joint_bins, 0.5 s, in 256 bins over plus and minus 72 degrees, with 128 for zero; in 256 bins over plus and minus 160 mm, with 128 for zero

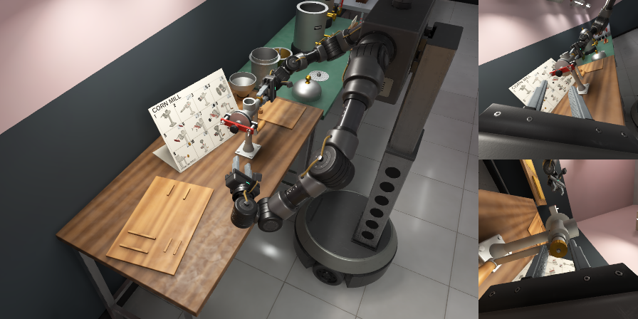R joints 41 10 -69 75 -23 24 -50, 487 163 219, -1 100 0, 8 0 100, 41. L joints -21 68 -17 59 55 91 -122, 343 584 265, 51 -86 0, -63 -37 -68, 42. Torso joints 856. Base. Camera -94 1375 1155, 35 -63 -69, -87 -49 -1

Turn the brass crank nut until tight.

128 128 128 128 128 128 128 53 128 128 128 128 128 128 128 97 128 128 128 128
